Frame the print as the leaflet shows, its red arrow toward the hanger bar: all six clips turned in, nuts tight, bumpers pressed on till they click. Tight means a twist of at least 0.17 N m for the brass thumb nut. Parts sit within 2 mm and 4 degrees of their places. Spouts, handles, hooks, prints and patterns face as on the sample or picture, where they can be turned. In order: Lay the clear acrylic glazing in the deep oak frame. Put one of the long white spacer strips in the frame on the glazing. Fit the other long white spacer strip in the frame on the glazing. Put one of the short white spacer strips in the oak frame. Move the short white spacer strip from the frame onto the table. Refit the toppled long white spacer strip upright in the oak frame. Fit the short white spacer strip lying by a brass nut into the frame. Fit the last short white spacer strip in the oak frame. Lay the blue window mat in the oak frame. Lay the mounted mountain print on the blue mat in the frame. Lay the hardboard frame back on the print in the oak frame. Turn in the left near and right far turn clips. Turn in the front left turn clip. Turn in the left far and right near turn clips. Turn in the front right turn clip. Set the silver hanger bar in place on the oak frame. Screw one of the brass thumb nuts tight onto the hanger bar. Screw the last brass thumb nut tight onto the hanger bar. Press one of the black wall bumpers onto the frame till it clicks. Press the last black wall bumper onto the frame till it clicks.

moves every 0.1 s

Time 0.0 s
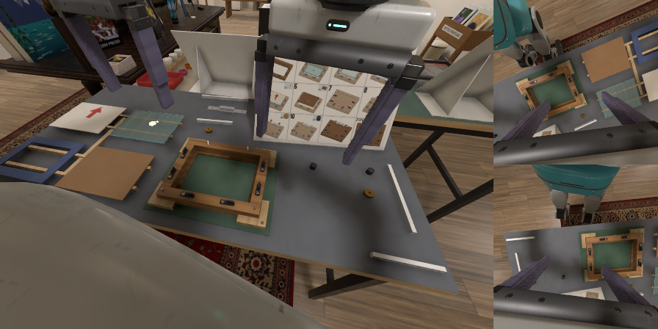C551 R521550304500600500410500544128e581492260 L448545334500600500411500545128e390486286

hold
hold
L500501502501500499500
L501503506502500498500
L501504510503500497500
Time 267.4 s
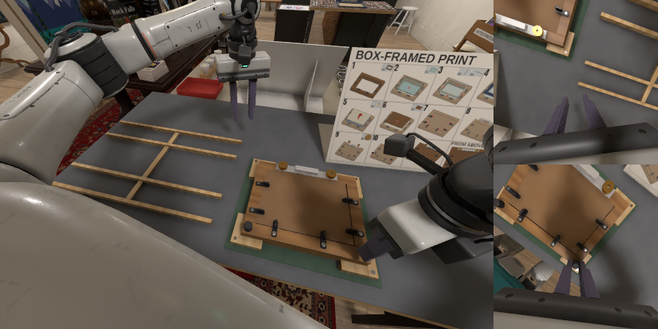C551 R556590274500600500596500528016e618512233 L497583369500600500402500478035e434531331

hold
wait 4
R501501500
hold
R501503500
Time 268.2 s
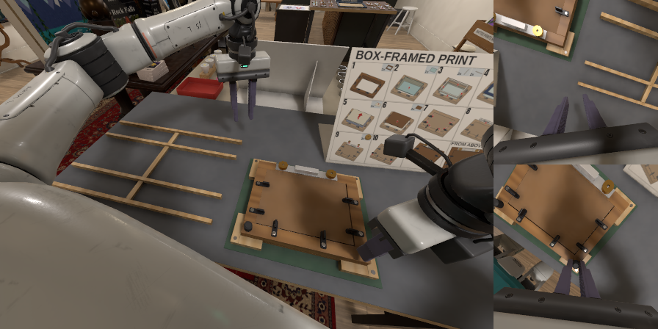C551 R556590274500600500596500528016e618512233 L497583370500600500402500478035e434531331

R501504500
R500504499500503500500
R500505499500506500500
R500505500500510500500e499498501
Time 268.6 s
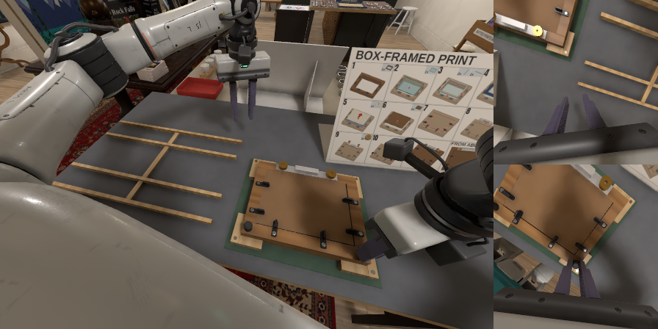C551 R557592274500600500598500522016e619513233 L497583370500600500402500478035e434531332

R500506500500512500500
R501506500500511500500
R501502500500507500500
R501503500500504500500
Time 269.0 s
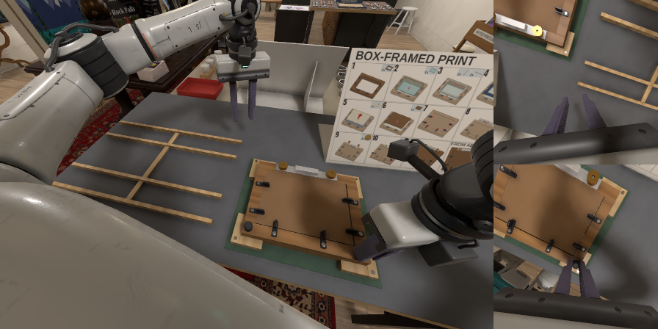C551 R557593274500600500600500509016e619512233 L497584370500600500402500478035e434531332

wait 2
R501504500
R501506500
R501509500
R501512500
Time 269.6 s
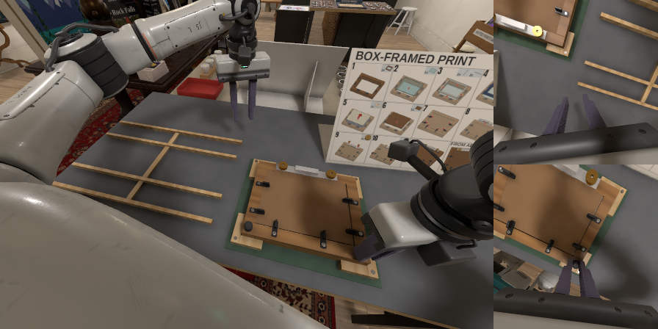C551 R557594274500600500600500508016e619513233 L497584370500600500402500478035e434531332

R501513500
R501515500
hold
hold
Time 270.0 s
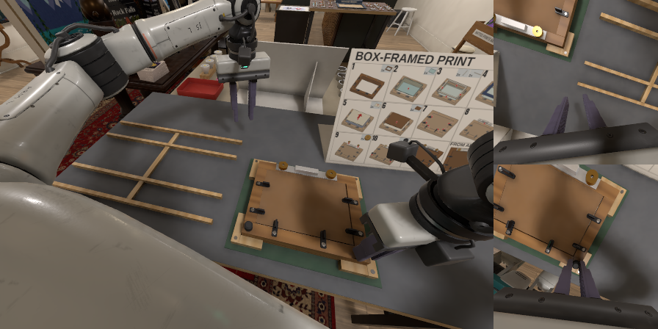C551 R557594274500600501600500508016e619513234 L497584370500600500402500478035e434531332

R501511500
R501508500
R501504500
R501501500499500500515
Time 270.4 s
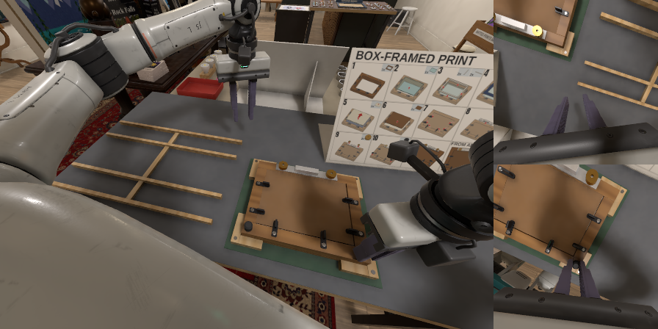C551 R556594274500600500600500508016e619513233 L497583370500600500402500478035e434531332

hold
R501500500
hold
hold
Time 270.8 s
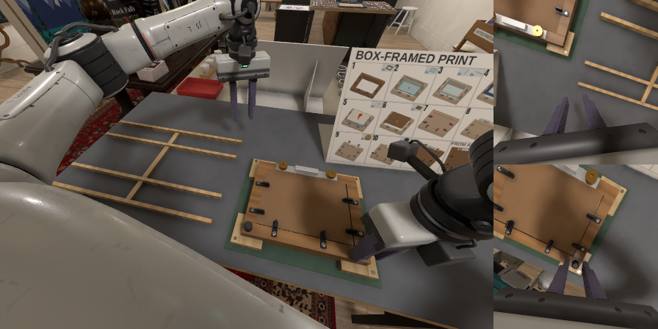C551 R557594274500600500600500508031e618513233 L497583370500600500402500478035e434531331

hold
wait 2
R500494500
R502486499
R508478496
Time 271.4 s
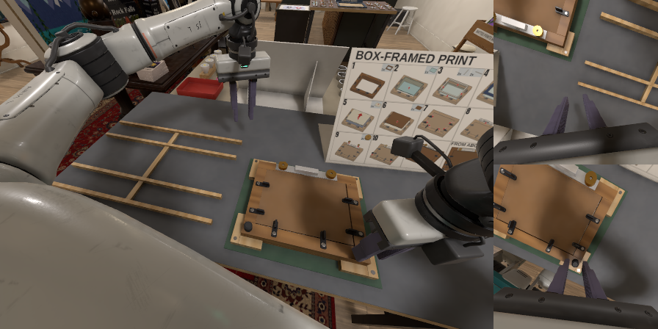C551 R557591274500600500600500508031e619512232 L497583369500600500402500478035e434531331

R516472492500500500528
R528471486e511494462
R537474481e513500453
R541476479e512506451
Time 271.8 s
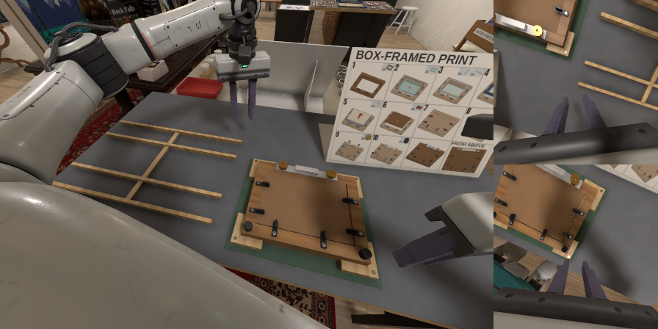C551 R568578268500600500600500508031e623510216 L497583369500600500402500478035e434531331

R539477480
R531482484
R521488490
R511494495
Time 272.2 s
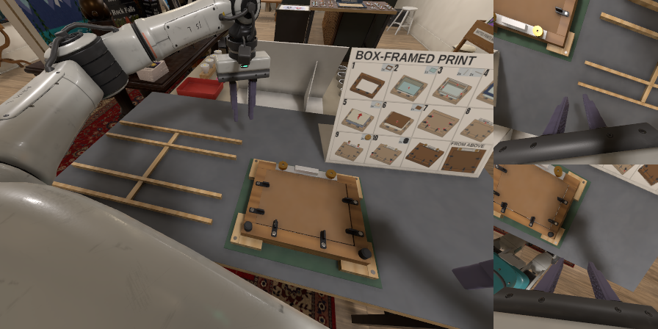C551 R582570261499600500600501508059e626514200 L497583370500600500402500478035e434531332

R503498499
hold
hold
hold
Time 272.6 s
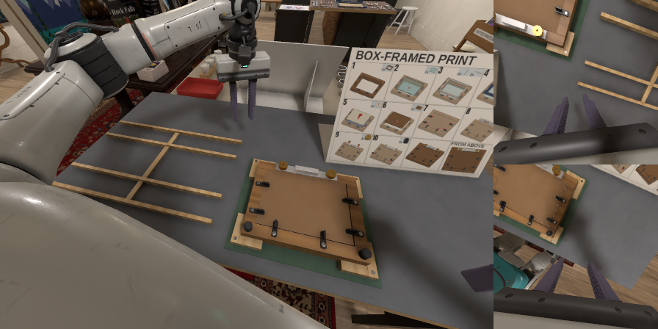C551 R583570261500600500600500508059e626513200 L497583369500600500402500478035e434531331

hold
hold
hold
hold
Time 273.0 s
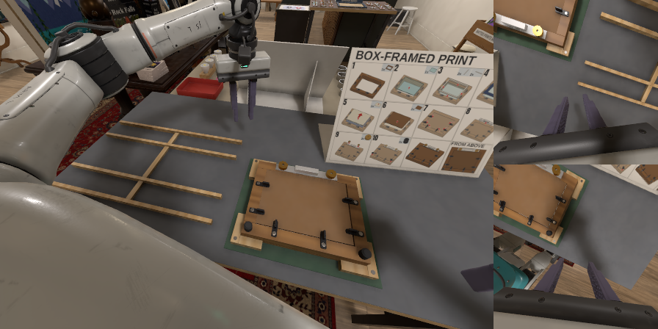C551 R583570261500600500600500508059e626513200 L497583369500600500402500478035e434531331

hold
hold
hold
hold
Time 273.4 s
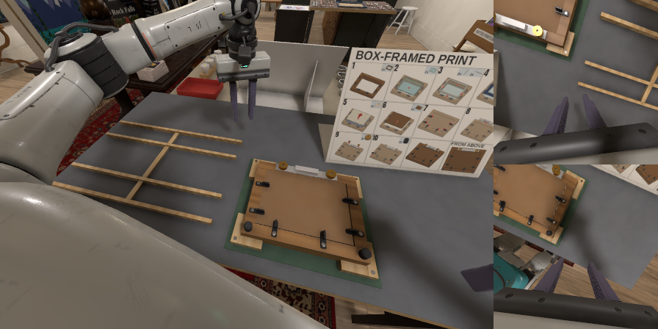C551 R583570261500600500600500508059e626513200 L497583370500600500402500478035e434531331

done
